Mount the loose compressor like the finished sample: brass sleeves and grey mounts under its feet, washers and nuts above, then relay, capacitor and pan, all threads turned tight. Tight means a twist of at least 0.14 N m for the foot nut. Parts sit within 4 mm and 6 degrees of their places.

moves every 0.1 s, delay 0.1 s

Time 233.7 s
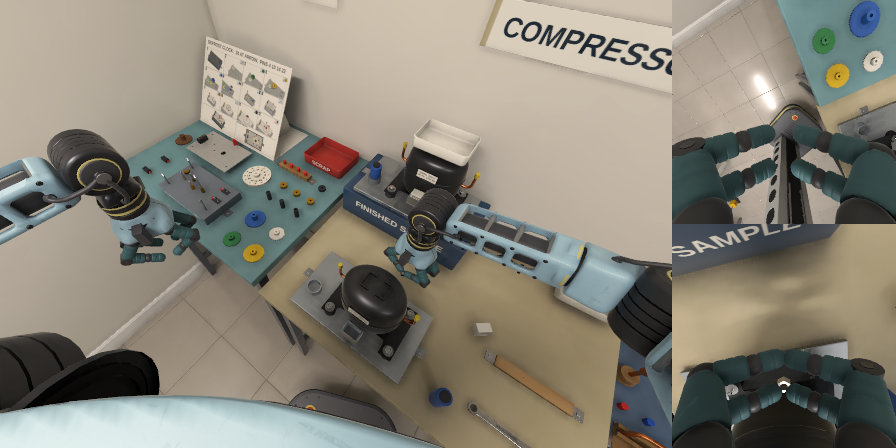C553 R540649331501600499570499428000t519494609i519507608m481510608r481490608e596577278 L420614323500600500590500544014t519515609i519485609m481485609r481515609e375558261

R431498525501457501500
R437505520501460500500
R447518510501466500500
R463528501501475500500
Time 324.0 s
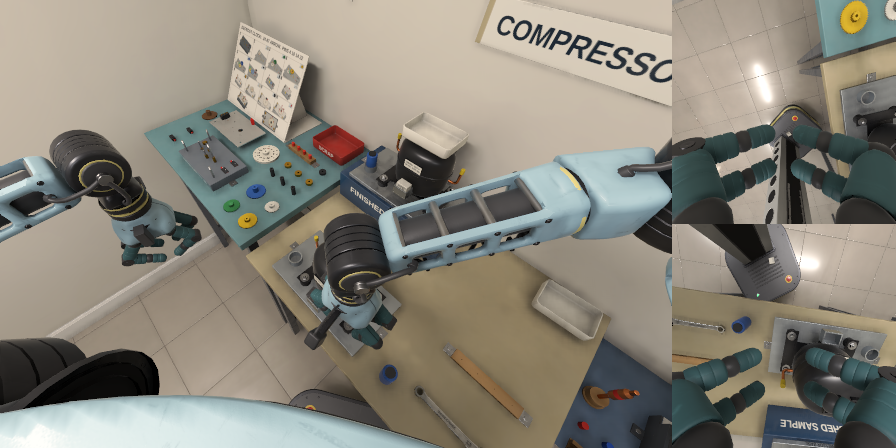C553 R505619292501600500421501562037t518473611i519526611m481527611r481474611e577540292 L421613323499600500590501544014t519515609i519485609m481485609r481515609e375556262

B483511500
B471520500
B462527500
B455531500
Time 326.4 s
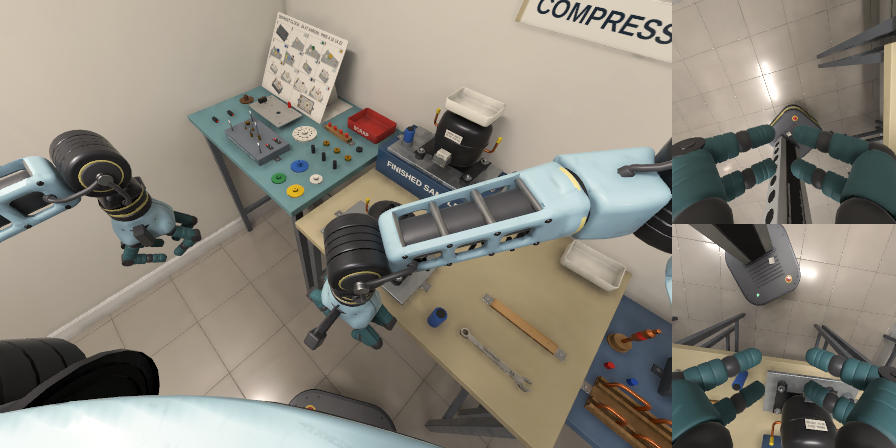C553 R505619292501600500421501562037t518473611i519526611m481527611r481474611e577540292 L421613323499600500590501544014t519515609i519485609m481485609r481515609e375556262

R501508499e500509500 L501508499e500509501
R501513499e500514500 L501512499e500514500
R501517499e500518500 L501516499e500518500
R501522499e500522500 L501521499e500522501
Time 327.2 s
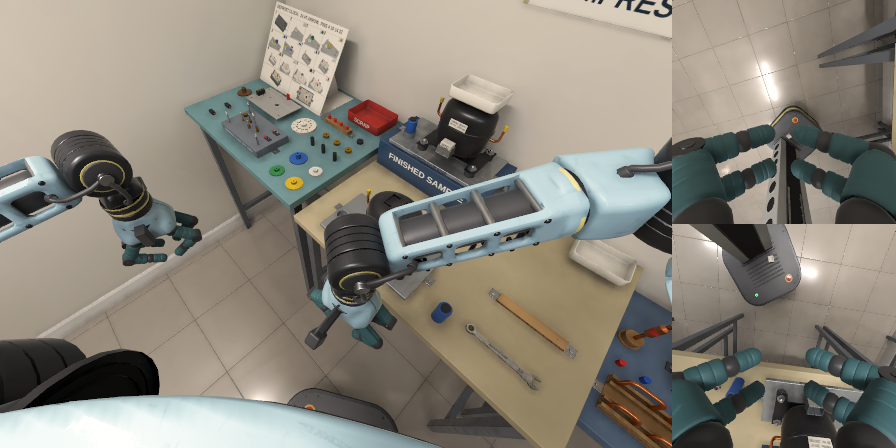C553 R505619293501600500421501562037t518473611i519526611m481527611r481474611e577541292 L421614323499600500590501544014t519515609i519485609m481485609r481515609e375557262

R500531498e499530501 L500531498e500527500
R501528498e499528500 L500527499e500527501
R501529498e500529500 L501528499e500528501
R501529499e500529500 L501528499e500529501
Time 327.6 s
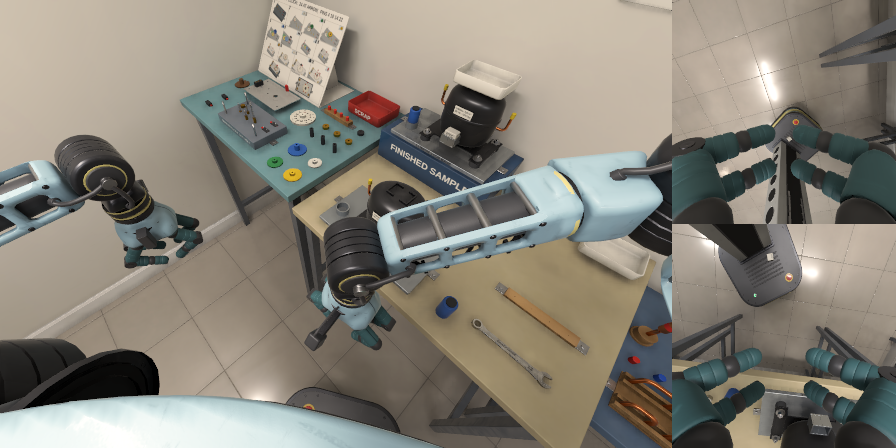C553 R505621292501600500421501562037t518473611i519526611m481527611r481474611e577541293 L421615323499600500590501544014t519515609i519485609m481485609r481515609e375556262

R501529499e500530500 L501529499e500530501
R501529499e500530500 L501529499e500531501
R501530499e500531500 L501530499e500531501
R501531499e500531500 L501530499e500531501
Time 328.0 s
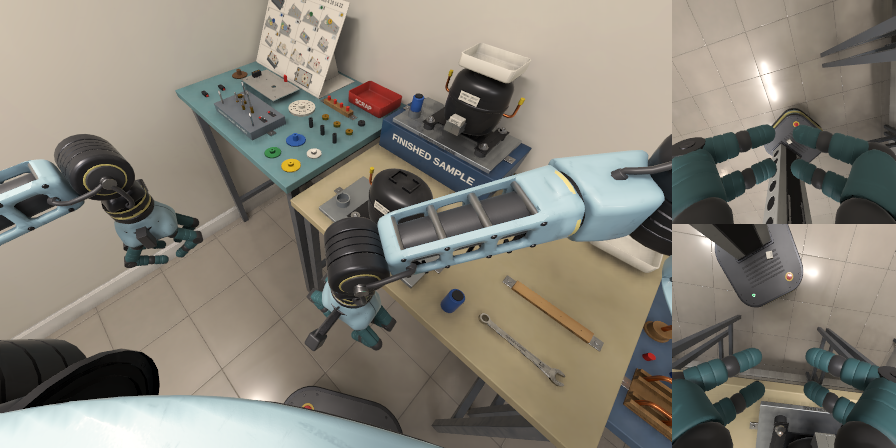C553 R505621292501600500421501562037t518473611i519526611m481527611r481474611e577541293 L421615323499600500590501544014t519515609i519485609m481485609r481515609e375555262

R500531499e499532500 L501531499e500531500
R500531499e499532500 L500531499e500531500
R500530499e500531500 L500530499e500531500
R501530499e500531500 L500529499e500531500
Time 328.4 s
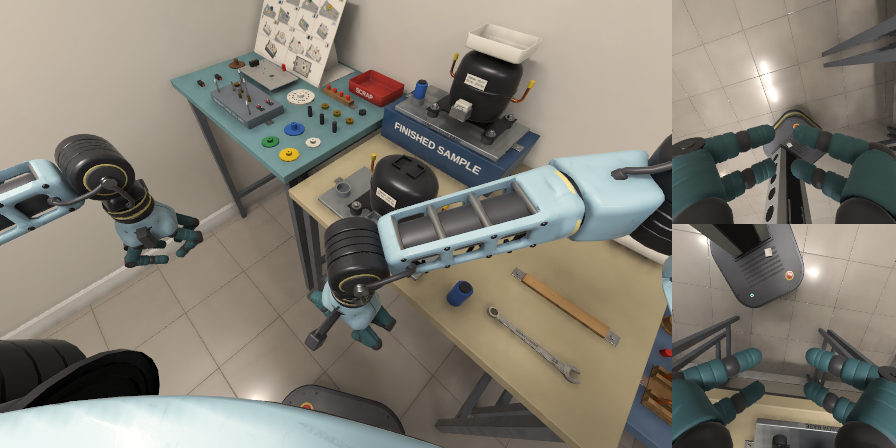C553 R505621292501600500421501562037t518473611i519526611m481527611r481474611e577541293 L421615323499600500590501544014t519515609i519485609m481485609r481515609e375555262

R501529499e500530500 L501528499e500531500
R501529499e500530500 L501529499e500529501
R501528499e500529500 L501528499e500529501
R501529499e500530500 L501529499e500529500
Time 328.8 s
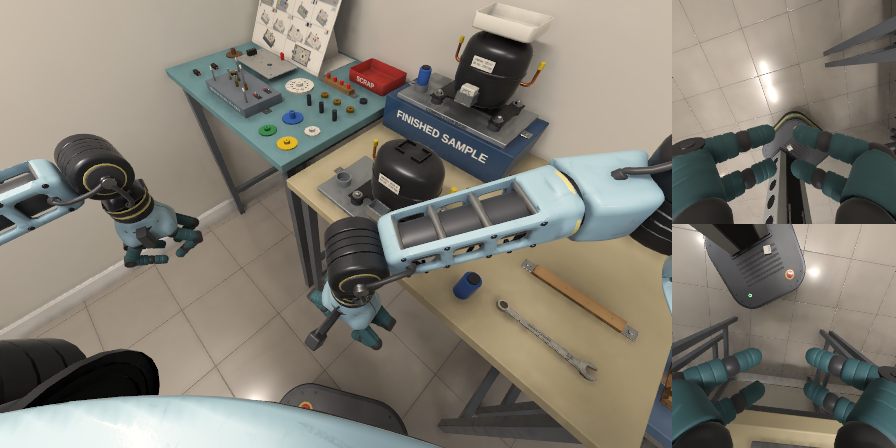C553 R505621292500600500421501562037t518473611i519526611m481527611r481474611e577541293 L421615323499600500590501544014t519515609i519485609m481485609r481515609e375556262

R501528499e500529500 L501527499e500528500
R500527499e500528500 L501526499e500527500
R500527499e499528500 L500527498e500528500
R500529499e499530500 L500529499e500530500
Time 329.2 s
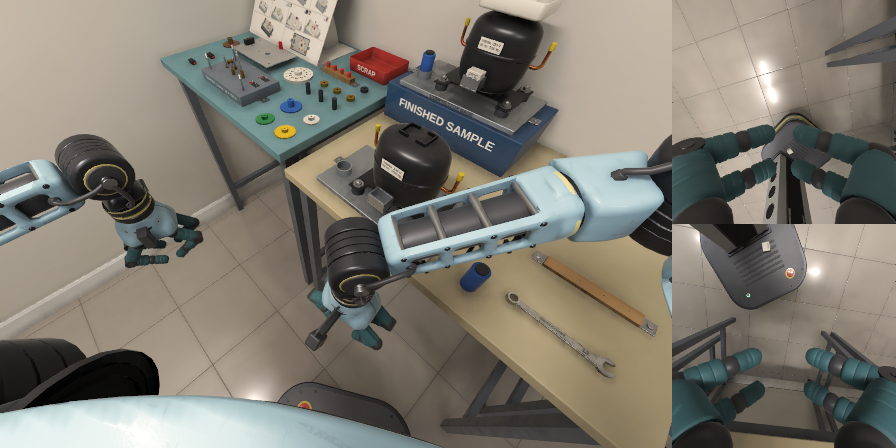C553 R505621292500600500421501562037t518473611i519526611m481527611r481474611e577542293 L421615323499600500590501544014t519515609i519485609m481485609r481515609e375557262

R501530499e500530500 L500529499e500531500
R501530499e500531500 L501530499e500530501
R501530499e500530500 L501530499e500530501
R501531499e500531500 L501531499e500530501
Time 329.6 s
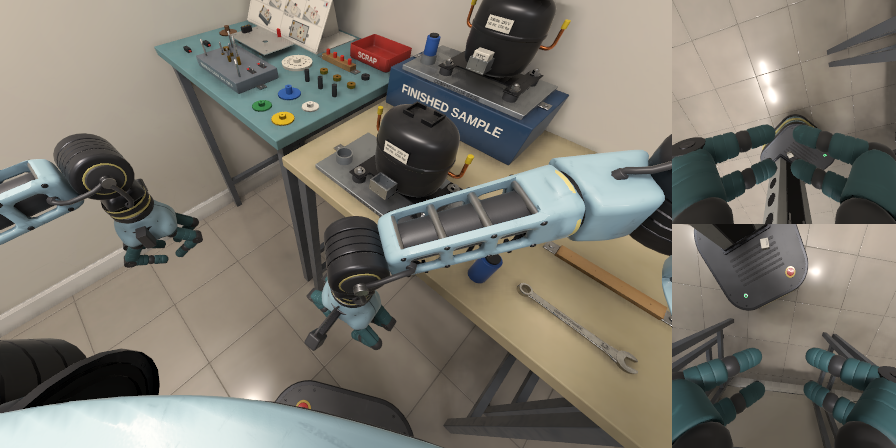C553 R505621293501600500421501562037t518473611i519526611m481527611r481474611e577541293 L421615323499600500590501544014t519515609i519485609m481485609r481515609e375556262

R500531499e500531500 L501530499e500531500
R500531499e500532500 L500530499e500531500
R500530499e500532500 L500530499e500532500
R501529499e500531500 L500529499e500532500
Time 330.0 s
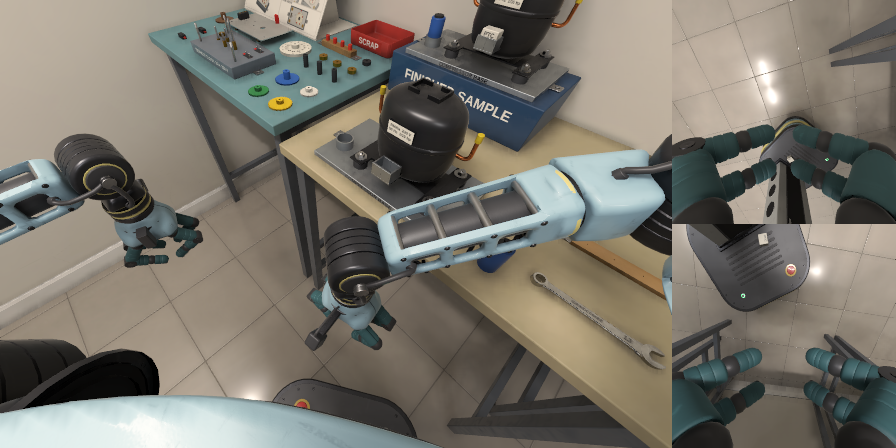C553 R505621292500600500421501562037t518473611i519526611m481527611r481474611e577542293 L421615323499600500590501544014t519515609i519485609m481485609r481515609e375557262

R501526499e501529500 L501526499e500531500
R501522499e501525500 L501522499e500528500
R500518499e500520500 L501517499e500523500
R500513499e500515500 L500512499e500516500
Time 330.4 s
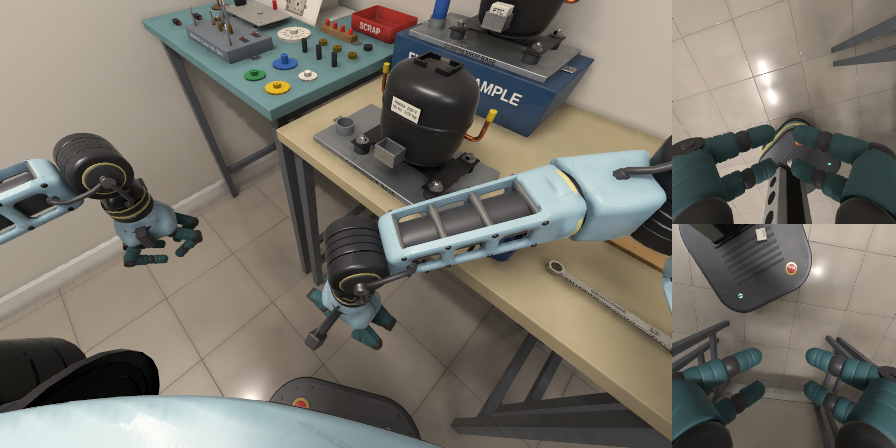C553 R505620292500600500421501562037t518473611i519526611m481527611r481474611e577541293 L421615323499600500590501544014t519515609i519485609m481485609r481515609e375556262

R500508499 L500507499e500509501
hold
L501502499
hold
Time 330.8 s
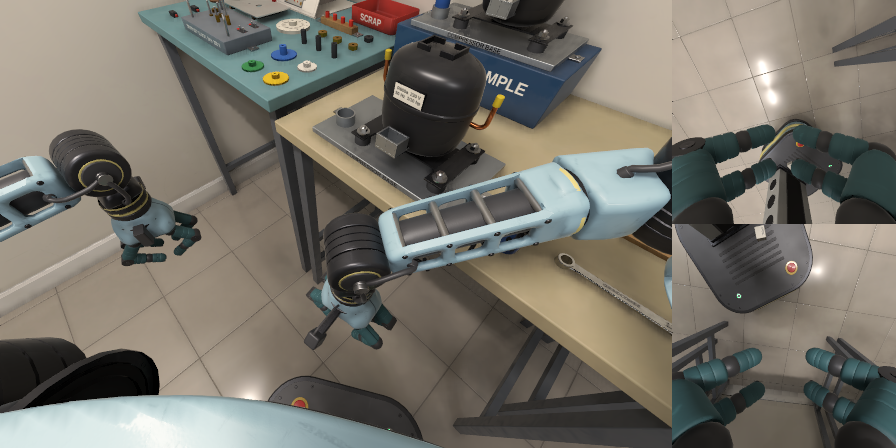C553 R505619292501600500421501562037t518473611i519526611m481527611r481474611e577540292 L421613323499600500590501544014t519515609i519485609m481485609r481515609e375556262

hold
hold
L504508498500502500500t500507500i500493500m500493500r500507500
L507519496500505500500t500513503i500487503m500487503r500514503
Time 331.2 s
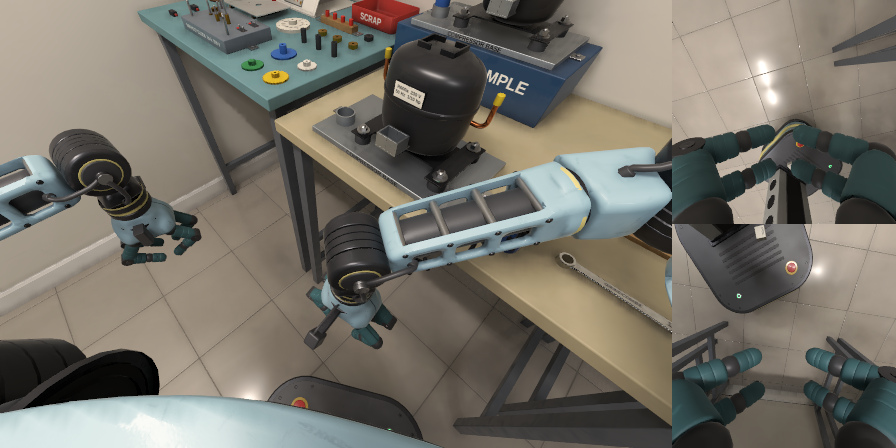C553 R505619292501600500421501562037t518473611i519526611m481527611r481474611e577540292 L421613323499600500590501544014t519515609i519485609m481485609r481515609e375555262

L512535493500509500500
L516548490500513500500m500492503
L520557488500515500500r500503501
L522560486500516500500
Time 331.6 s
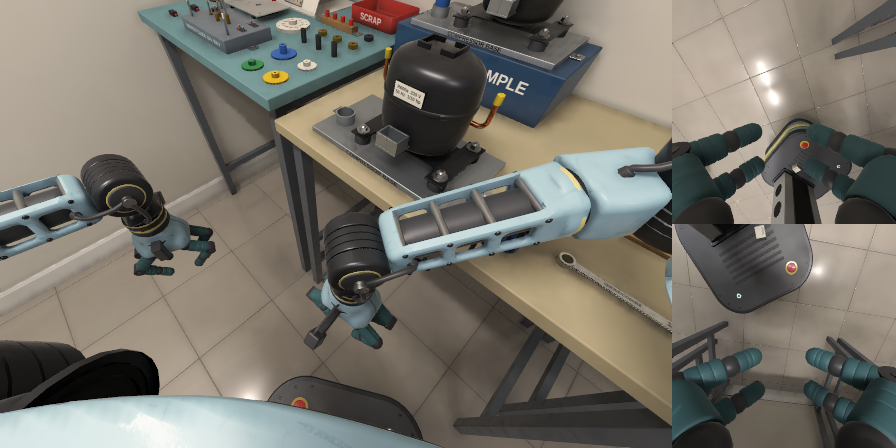C553 R505619292501600500421501562037t518473611i519526611m481527611r481474611e577540293 L424622322499600500593501537038t519527612i519473612m481474611r481527612e375555265

L523561484501517499500
L525559480501517499500
L527557476501518499500
L529554473500518499500
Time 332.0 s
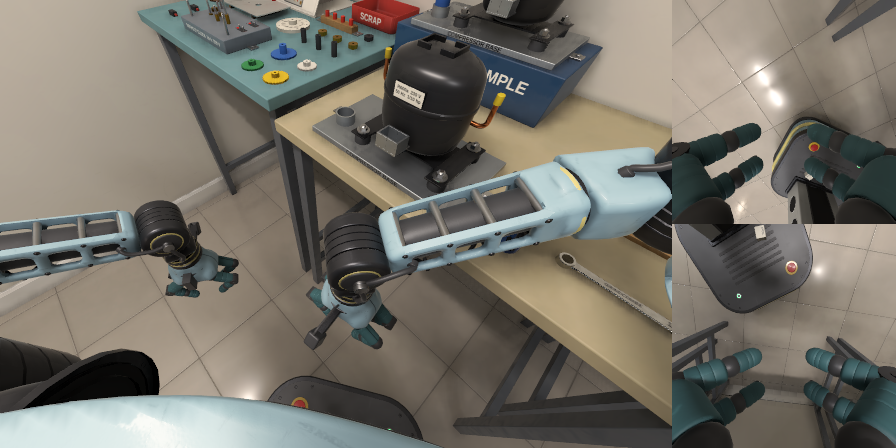C553 R505619292501600500421501562037t518473611i519526611m481527611r481474611e577540292 L432644317499600500598501518039t519528612i519472612m481472612r481528612e377554274

L531551469500517499500e518516538
L533547465500517499500e521522536
L535542461500516499500
L536538459500516499500
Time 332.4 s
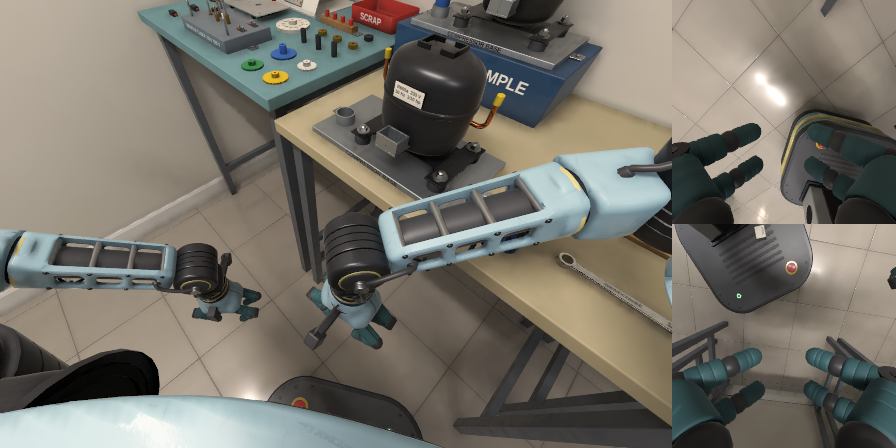C553 R505619292501600500421501562037t518473611i519526611m481527611r481474611e577540292 L441661307499600500600501499039t519528612i519472612m481472612r481528612e383559287

L537534456500516499500e527535525
L537532455500515499500e527538520
L537530454500515499500e530540517
L537529453500515499500e535541516
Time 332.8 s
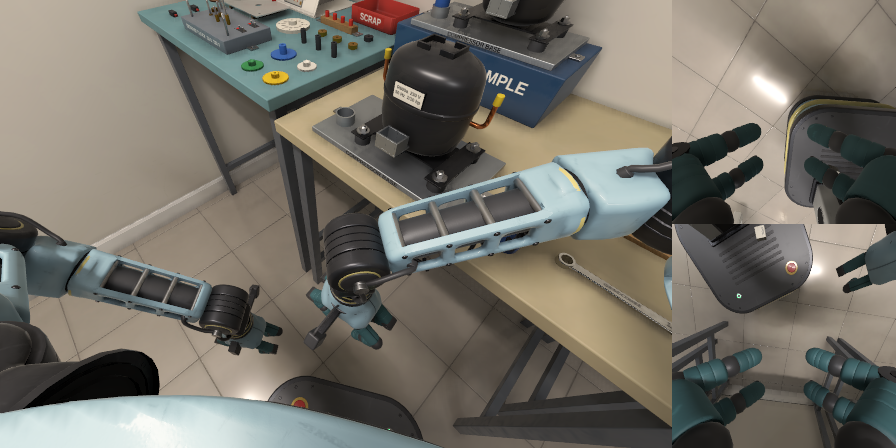C553 R505619292501600500421501562037t518473611i519526611m481527611r481474611e577540292 L452672294499600500598501481039t519528612i519472612m481472612r481528612e391569296

L538528453500515499500
L538527453500515499500
L537527453500515499500
L535527454500515499500
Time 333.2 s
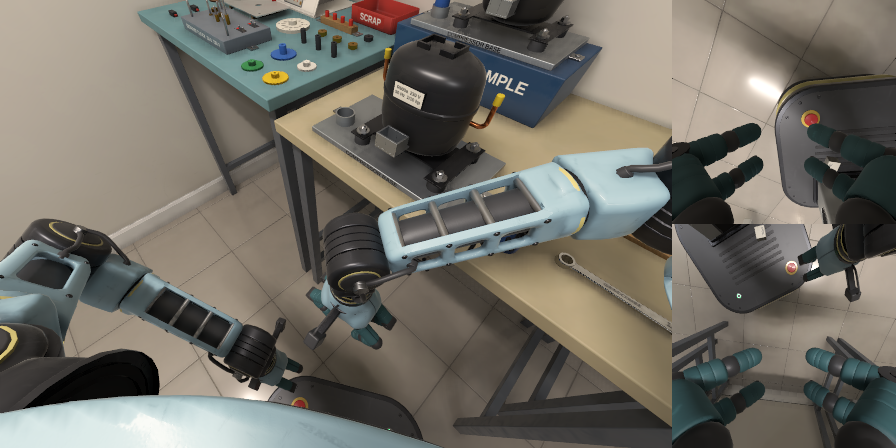C553 R505619292501600500421501562037t518473611i519526611m481527611r481474611e577540292 L464681279499600500594501465039t519528612i519472612m481472612r481528612e403583301

L533527454500514499500
L530527454500513499500
L526527455500510499500
L522526456500507500500
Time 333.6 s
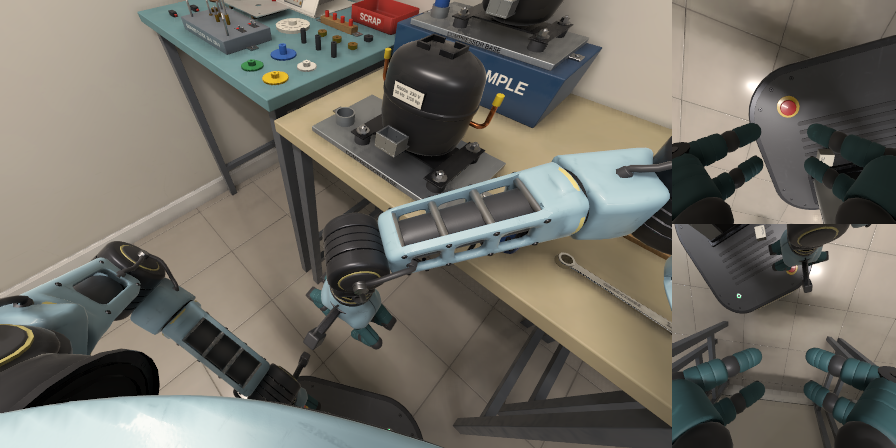C553 R505619292501600500421501562037t518473611i519526611m481527611r481474611e577540293 L473689266500600500588500453039t519528612i519472612m481472612r481528612e417596300

L518525457
L516524459e532524481
L513523460e535519485
L511523462e538515488
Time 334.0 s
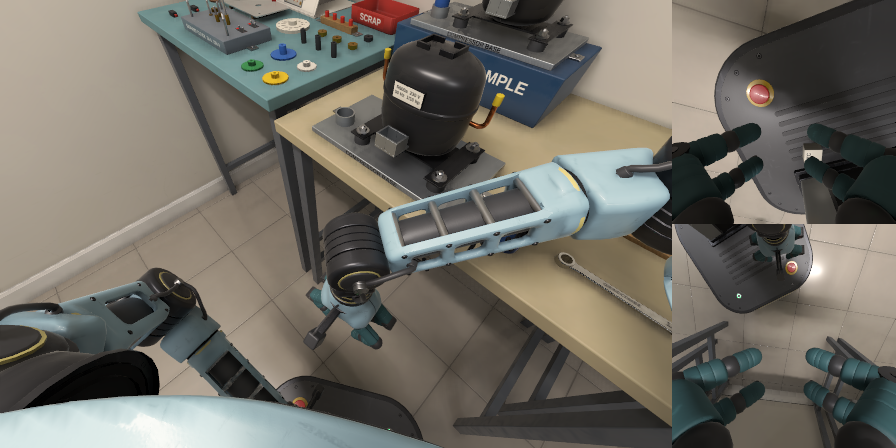C553 R505619292500600500421501562037t518473611i519526611m481527611r481474611e577540293 L479698253499600500585501448039t519528612i519472612m481472612r481528612e427605293

L509522462e538514486
L508522463e535513483
L507520466e530511482
L507517471e524509482
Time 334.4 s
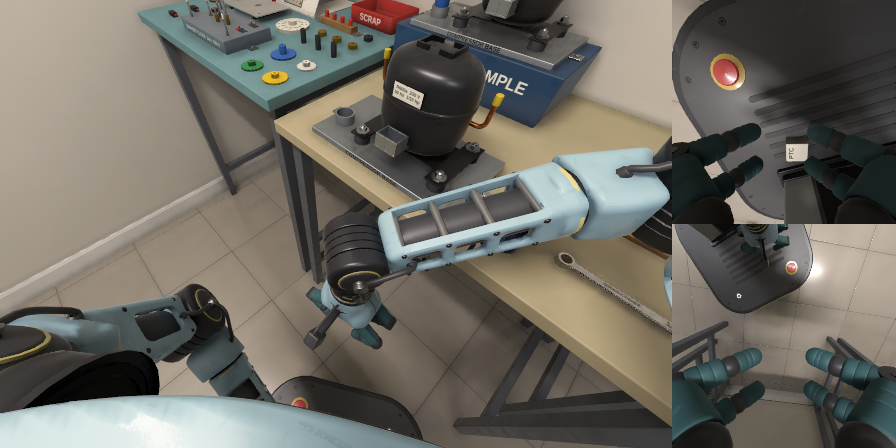C553 R505619292500600500421501562037t518473611i519526611m481527611r481474611e577540293 L482706239500600500585501447039t519528612i519472612m481472612r481528612e439610288

L505511481e516506487
hold
hold
hold
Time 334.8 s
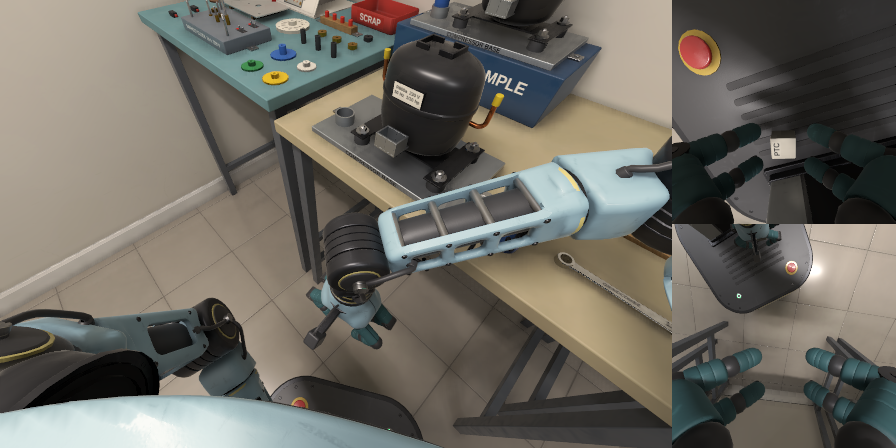C553 R505619293500600500421501562037t518473611i519526611m481527611r481474611e577540293 L484710233500600500585500447039t519528612i519472612m481472612r481528612e445613284

L500500499
hold
L499501499
L498506497500499500500e502501498
L496512495500498500500e505502495
L495517494500497500500e508503492
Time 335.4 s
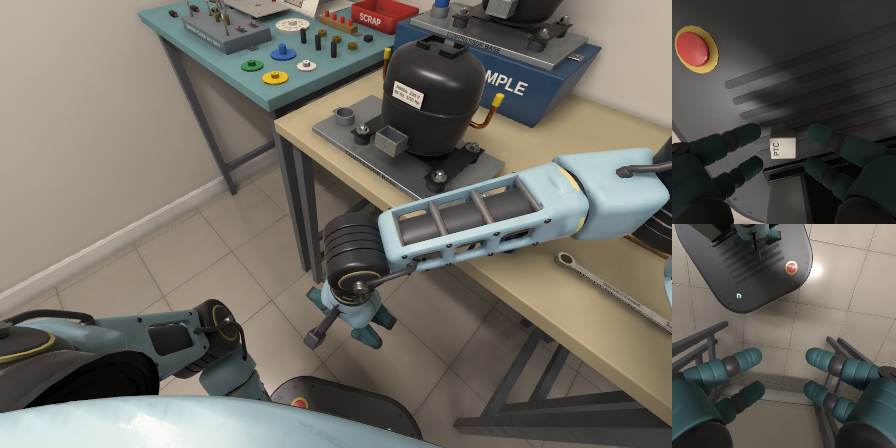C553 R505619293500600500421501562037t518473611i519526611m481527611r481474611e577540293 L484711233500600500585500448039t519528612i519472612m481472612r481528612e445613283

L495521495500497500500e508504489
L496522496e507504488
L498521497e506504487
L498517499e505504489
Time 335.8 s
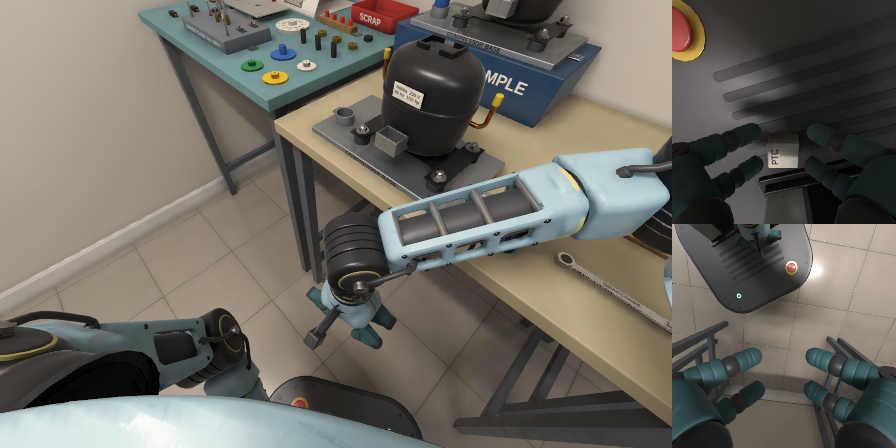C553 R505619293500600500421501562037t518473611i519526611m481527611r481474611e577540293 L482717231500600500587500450039t519528612i519472612m481472612r481528612e448614280

L500513499
hold
hold
hold
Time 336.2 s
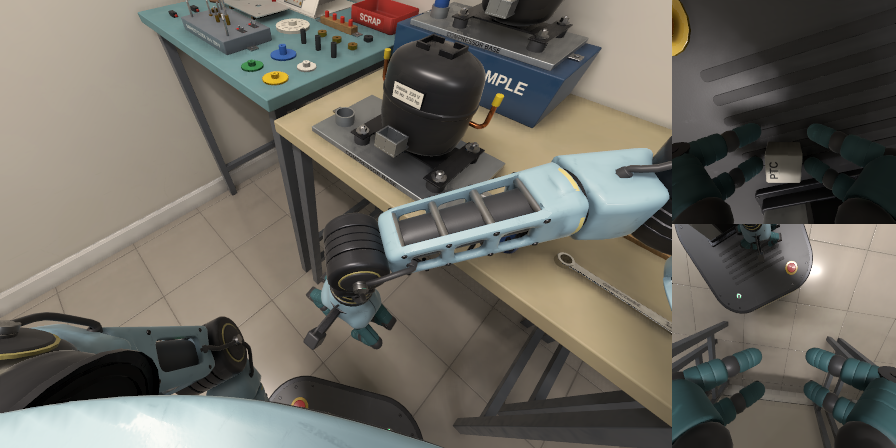C553 R505619293500600500421501562037t518473611i519526611m481527611r481474611e577540293 L482721231500600500587500450039t519528612i519472612m481472612r481528612e449615277

hold
Lt500497497i500503497m500503497r500497497
Lt500499500i500501500m500501500r500499500
Lt500496498i500506497m500506497r500494497
Li500503498m500503498r500497498
Lt500498498
Lt500497499i500504499m500498500r500502500
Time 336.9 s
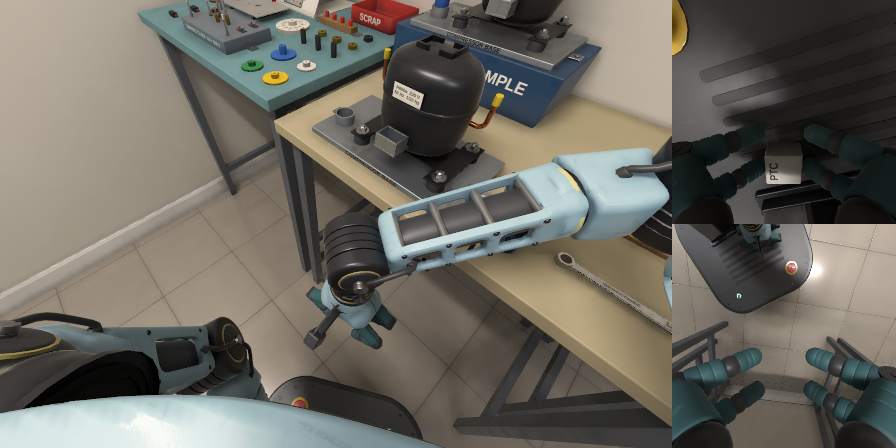C553 R505619293500600500421501562037t518473611i519526611m481527611r481474611e577540293 L482721231500600500587500450031t519524610i519476610m481476610r481524610e449615277

Lt500497498i500504498m500505497r500496498
Lt500494497i500508496m500510495r500490495
Lt500493495i500511493m500514492r500486492
Lt500494496m500513492
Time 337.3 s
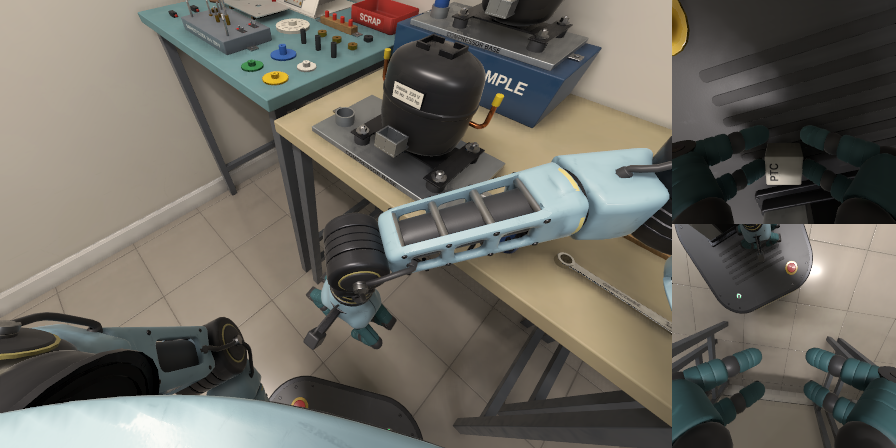C553 R505619293500600500421501562037t518473611i519526611m481527611r481474611e577540293 L482722231500600500587500450023t519520608i519481607m481477609r481523609e449615277

Li500505498m500513493
Lt500498498i500500501m500512494r500489494
Lt500503503i500492507m500504501r500496501
Li500492506
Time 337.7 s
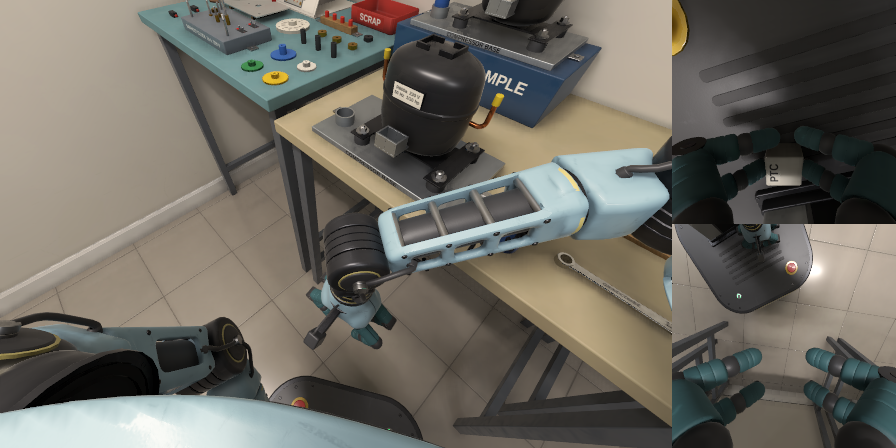C553 R505619293500600500421501562037t518473611i519526611m481527611r481474611e577540293 L482721231500600500587500450012t519516607i519488604m481478609r481522609e449615277

Lt500503502m500505500r500494500
Lm500506499
Lm500507498r500493498
Lm500508497
L499500500r500492497
L499495500m500509496r500491496
L500489501
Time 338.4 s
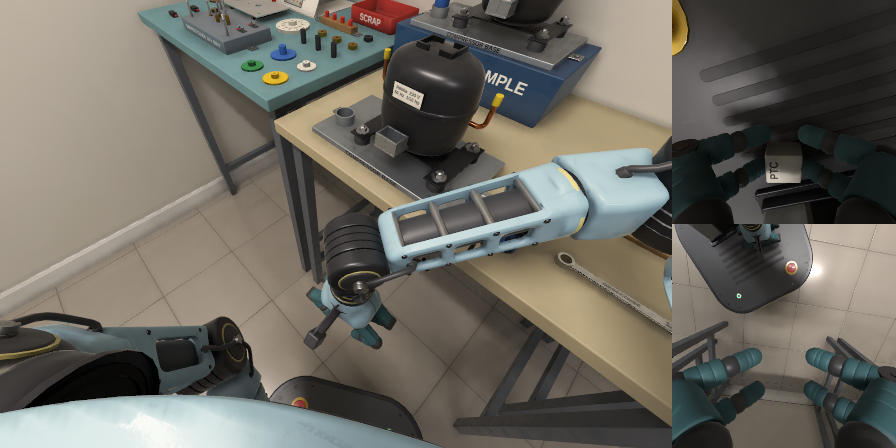C553 R505619293500600500421501562037t518473611i519526611m481527611r481474611e577540293 L482721231500600500587500450022t519519609i519481609m481477611r481523611e449615277

L501482503m500510495r500490495
L502478506m500511494
L502478508r500489495
L502481510m500512493r500489494
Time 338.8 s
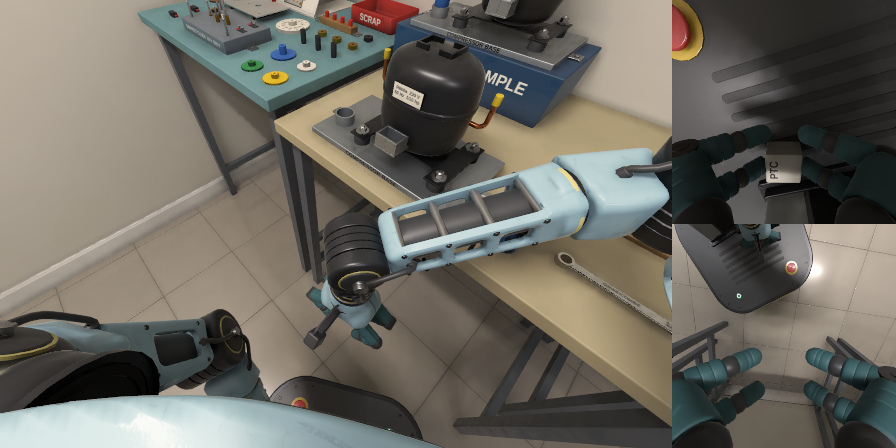C553 R505619293500600500421501562037t518473611i519526611m481527611r481474611e577540293 L482718231500600500587500450022t519519609i519481609m481477611r481522611e448614280

L501487508r500488494
Lm500513492r500488493
L501497502r500487492
Lm500514492
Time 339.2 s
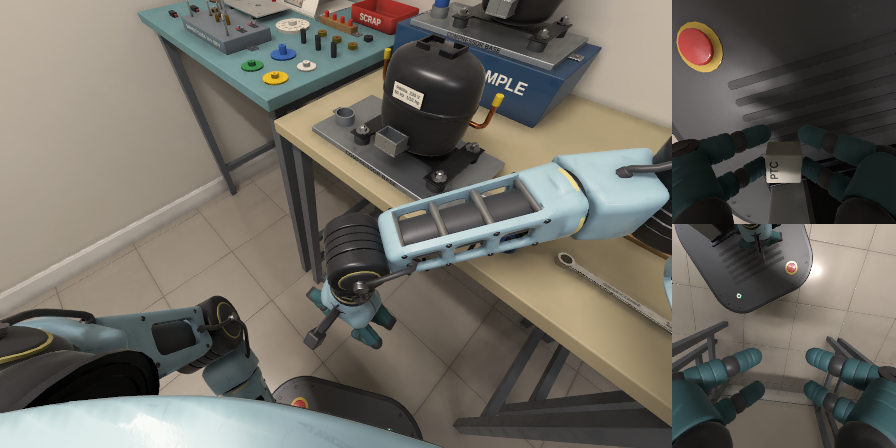C553 R505619293500600500421501562037t518473611i519526611m481527611r481474611e577540293 L483712234500600500587500450022t519519609i519481609m481478611r481522611e447612285

Lm500514491r500486491
hold
L500499499m500515491r500485491
R500497500 L500497499m500515490
R500493500e500492500 L500493499m500516490r500485490e501493501
R500487500e500486500 L500488500m500516489r500484489e501487500
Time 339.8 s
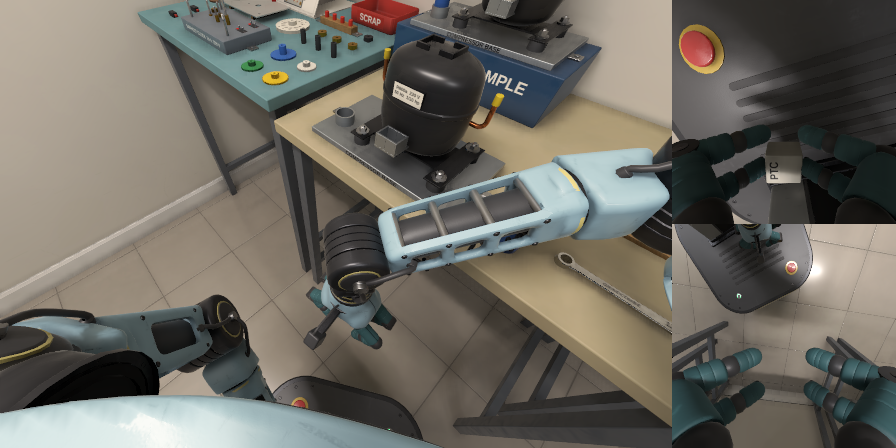C553 R505619293500600500421501562037t518473611i519526611m481527611r481474611e577540293 L483711234500600500587500450022t519519609i519481609m481478611r481522611e447612285

R500482499e500480500 L500482500m500517489e501481500
R500476499e500477500 L500476499r500483489e500476500
R500471499e501473500 L500471499m500517488r500483488e500473501
R500465499e502469499 L500466500m500518488e499470503
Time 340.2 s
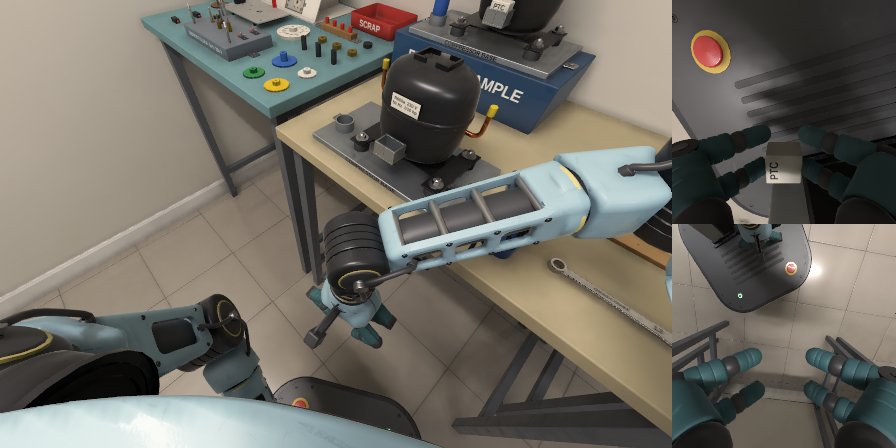C553 R505619293500600500421500562037t518473611i519526611m481527611r481474611e577540293 L483711234500600500587500450022t519519609i519481609m481478611r481522610e447612285

R500467499e501469499 L500467500m500518487e499470502
R500468499e501470500 L500468500m500519487r500482487e499470502
R500470499e500471500 L500470500m500519486e500471501
R500472499e500472500 L500472500r500481486e500472500
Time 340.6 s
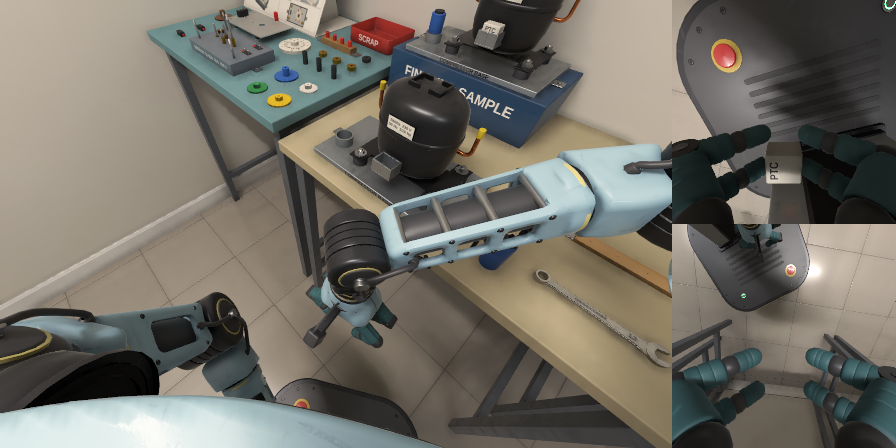C553 R505617293500600500421500562037t518473611i519526611m481527611r481474611e577539292 L483710234500600500587500450022t519519609i519481609m481478610r481522610e447612286

R500472499e500472500 L500472500m500520486e500472500
R500473500e500473500 L500473499m500520485e500472500
R500471500e500472500 L500471499r500480485e500472500
R500472499e500472500 L500472499e500472500
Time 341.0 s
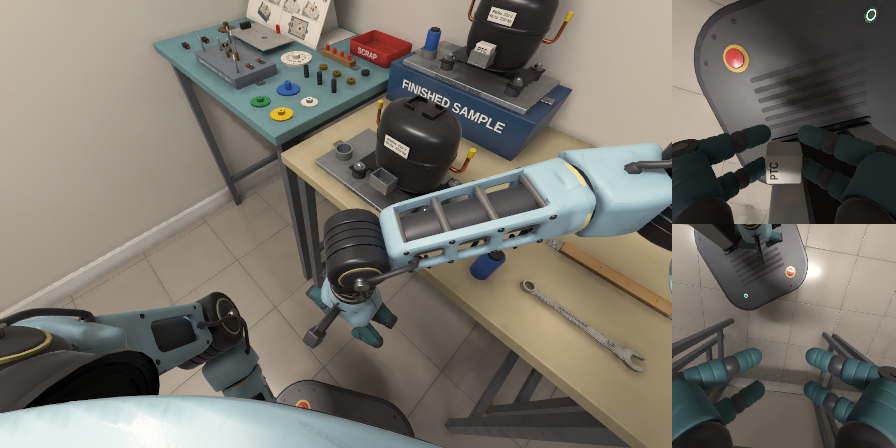C553 R505617293500600500421501562037t518473611i519526611m481527611r481474611e577539292 L483710234500600500587500450022t519519609i519481609m481478610r481522610e447612286

R500472499e500472500 L500473500m500521484e500472500
R500472499e500472500 L500472500r500479484e500472500
R500472499e500473500 L500472500m500521483e500472500
R500471499e500472500 L500471499m500522483r500479483e500472500
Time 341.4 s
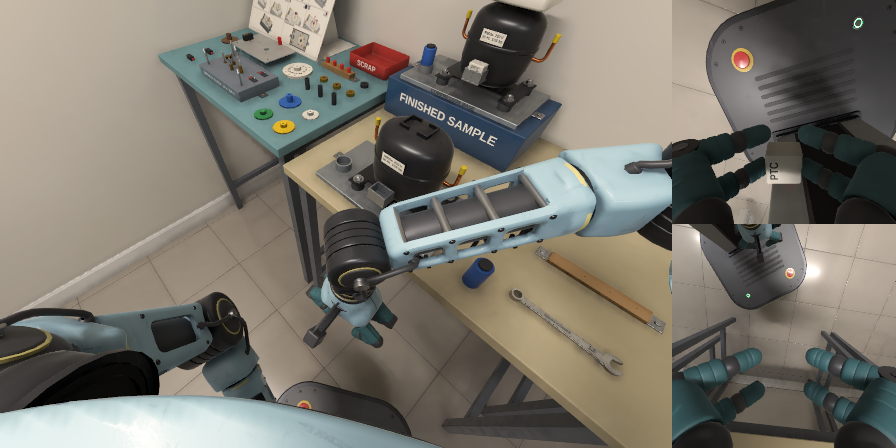C553 R505617293500600500421501562037t518473611i519526611m481527611r481474611e577539292 L483710234500600500587500450022t519519609i519481609m481478610r481522610e447612286

R500472499e500473500 L500473500e500472500
R500472499e500472500 L500472499m500522482r500478482e500472500
R500472499e500472500 L500472500m500523482e500472500
R500472499e500472500 L500472499e500472500
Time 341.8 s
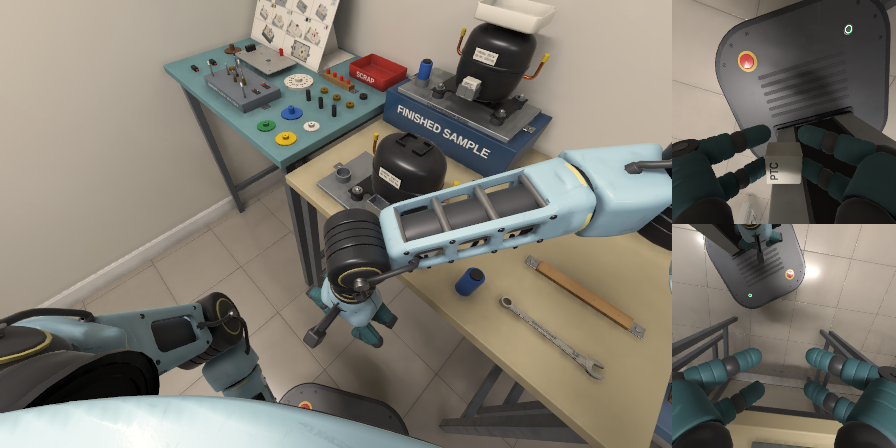C553 R505617293500600500421501562037t518473611i519526611m481527611r481474611e577539292 L483710234500600500587500450022t519519609i519481609m481478610r481522610e447612286

R500473499e500473500 L500473500m500523481r500478481e500472500
R500473499e500473500 L500473499r500477481e500472500
R500472500e500473500 L500471499m500524480e500472501
R500472500e500473500 L500472499r500477480e500472500
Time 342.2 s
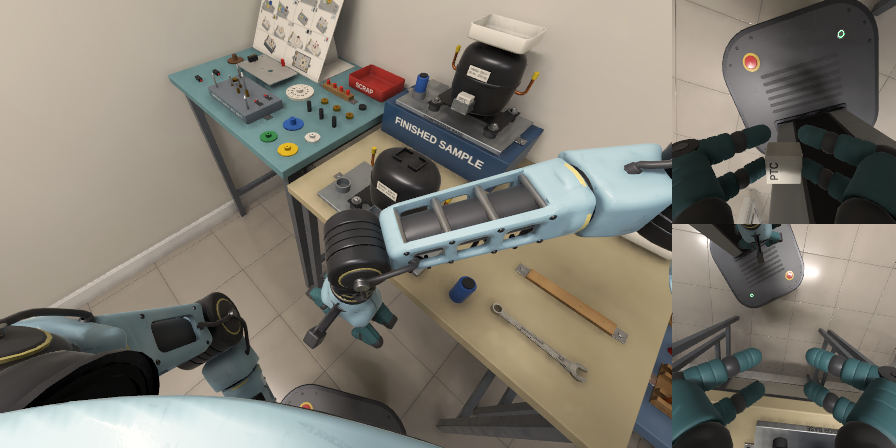C553 R505617292500600500421501562037t518473611i519526611m481527611r481474611e577539292 L483710234500600500587500450022t519519609i519481609m481478610r481521610e447612286

R500472499e500472500 L500472500e500472500
R500473499e500473500 L499474500m500525479e501472499
R500476499e499474501 L500477500r500476479e501472498
R500481499e499479501 L500482499e501477497
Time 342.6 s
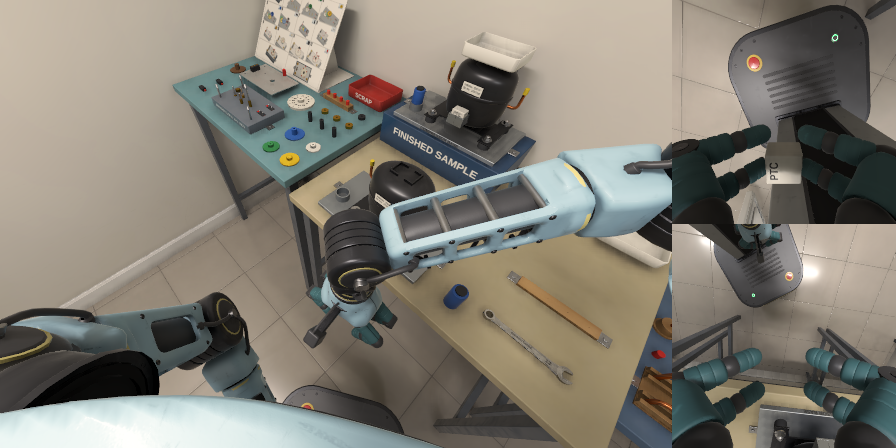C553 R505618293500600500421501562037t518473611i519526611m481527611r481474611e577539292 L483710234500600500587500450022t519519609i519481609m481478610r481521610e447612285

R500488499e499486501 L500487499m500525478e501484498
Lr500475479
Lm500526478
hold
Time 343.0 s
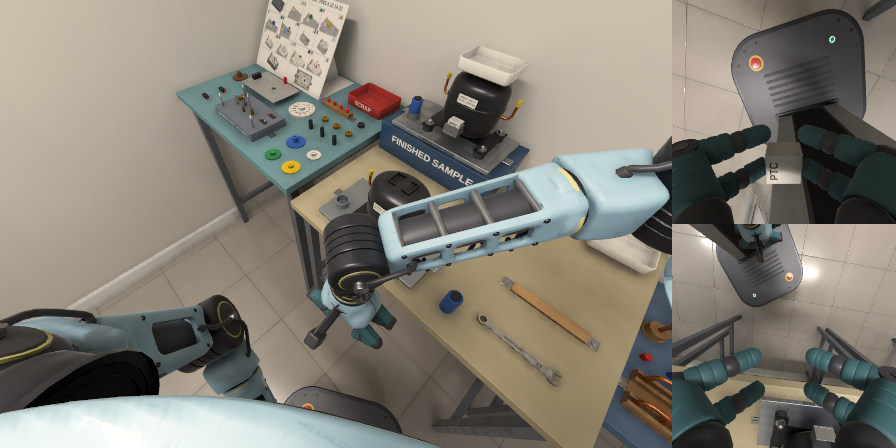C553 R505619293500600500421501562037t518473611i519526611m481527611r481474611e577540293 L483712234500600500587500450022t519519609i519481609m481478610r481521610e447612285

Lr500475478
hold
Lr500474478
hold
R503498499500503500500 L499498503500498500500
R511495499500511500500 L497495510500495500500
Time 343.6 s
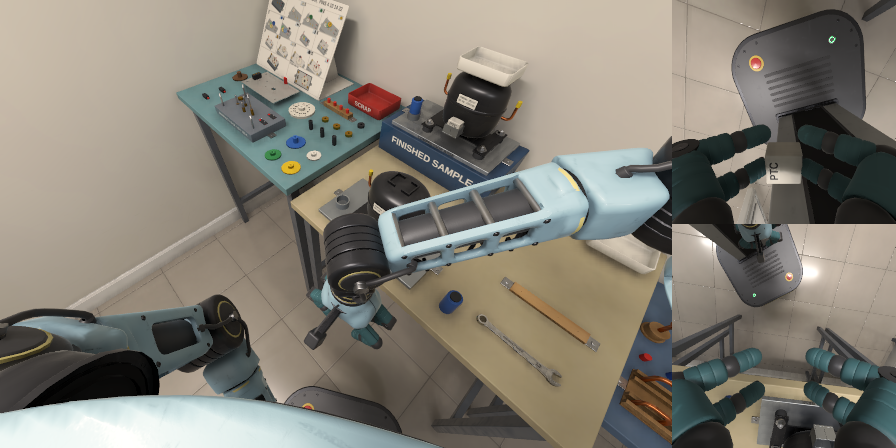C553 R505619293500600500421501562037t518473611i519526611m481527611r481474611e577540293 L483711234500600500587500450022t519519609i519481609m481478610r481521610e447612285

R524491499500522500500 L493489522500491500500
R540486500500537500500 L488482536500486500500
R553483501500549500500 L485477548501482500500
R562480501500557500500 L482474555501480500500
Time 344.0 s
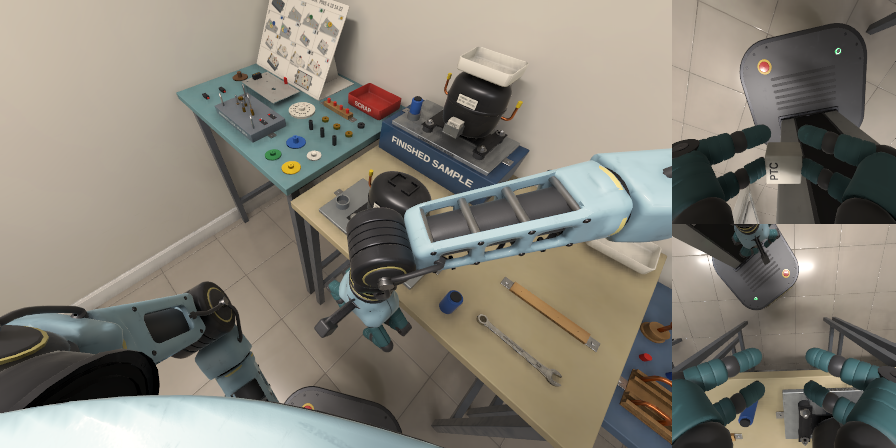C553 R513616293500600500440500580037t518473611i519526611m481527611r481474611e583539290 L481708242500600500592500460022t519519609i519481609m481478610r481521610e443610289

R566479501500560500500 L482472559500478500500
R567478500500561500500e559489447 L481472559500477500500e452468526
R568478499500562499500e555491442 L481471560500477500500e450467519
R568478498500563499500e550495437 L480470560501477500500e452465515
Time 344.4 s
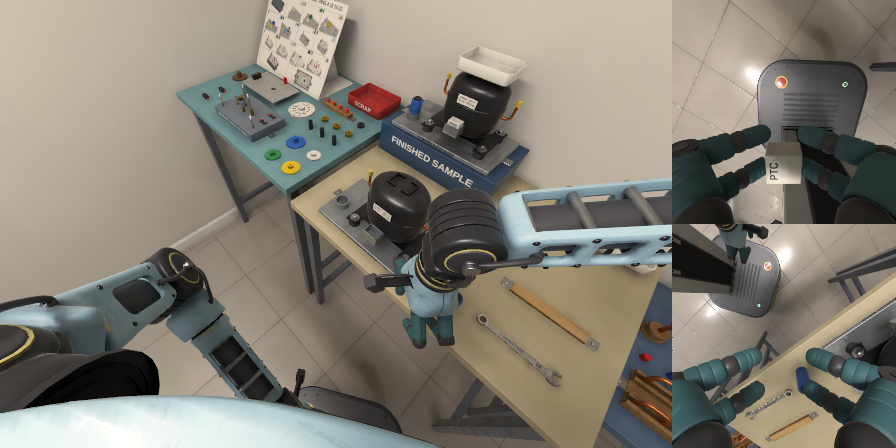C553 R533610293499600500501500600037t518473611i519526611m481527611r481473611e602535277 L475699260500600499598500483022t519519609i519481609m481478610r481521610e430601300

R567478496500563499500 L480468559501477500500e455462513
R567478494500563499500 L480465557501477500500e458460510
R567478492500563499500 L480461554500476500500e459459506
R567478489499564500500 L480457551500474500500e459459502
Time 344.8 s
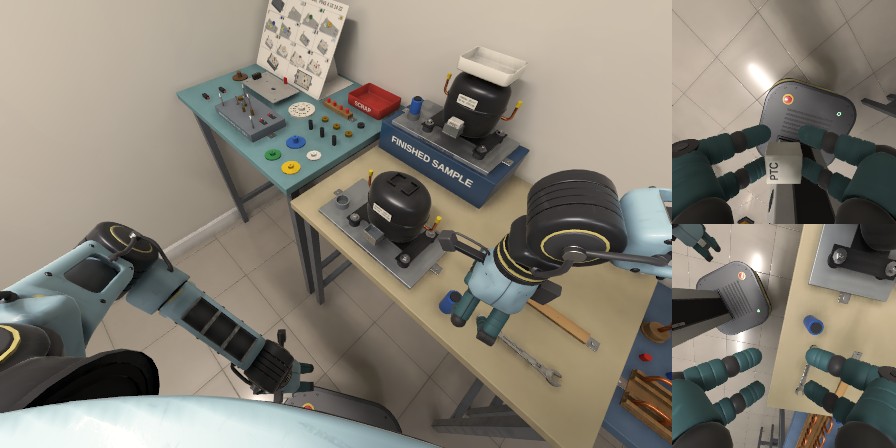C553 R555603293499600500564500577037t518473611i519526611m481527611r481473611e618535255 L468689279500600500600500508022t519519609i519481609m481478610r481521610e415589304

R567479486499564500500 L480453547500471500500e460459497
R566479483499563499500 L480448542500466500500e460461490
R565479481499563499500 L481444537500463500500e461462485
R565479479499563499500 L481442532500461500500e463464481
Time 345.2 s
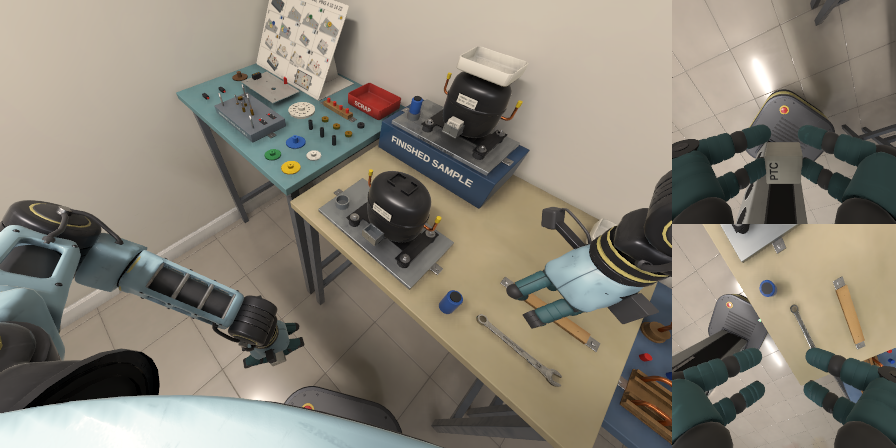C553 R574597289498600501597501526037t518473611i519526611m481527611r481473611e625542232 L463676292500600500594500535022t519519609i519481609m481478610r481521610e402576304

R564479477499563499500 L482439527500461500500e467466478
R564479476499562499500 L483437523500461500500
R559481477499557499500 L483435520500461500500
R549484480499548499500 L483435518500462500500
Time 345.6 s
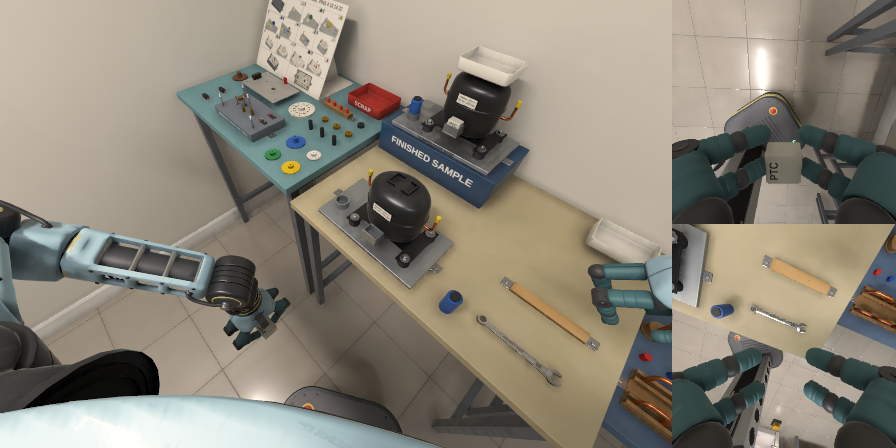C553 R594591283499600501591502459037t518473611i519526611m481527611r481473611e625552214 L457657302501600500571499570022t519519609i519481609m481478610r481521610e390565297

R536488485499535499500 L483435517500462501500
R521493491499521498500 L483435517500462501500
L483435517499462501500
R504498498499504499500 L483435517499462500500
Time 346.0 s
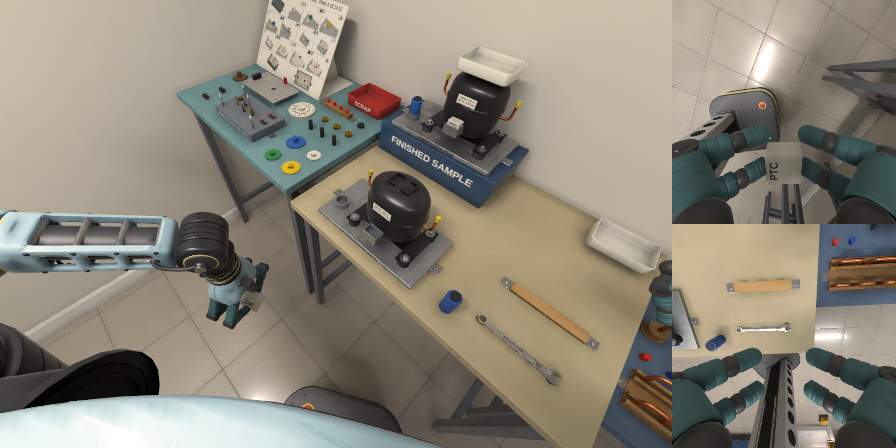C553 R608587278499600501564501423037t518473611i519526611m481527611r481473611e622557207 L452634309501600501532499595022t519519609i519481609m481478610r481521610e382557288

L483434517499462500500
L484434516500462500500
L484434516500462500500
L484435516499462500500
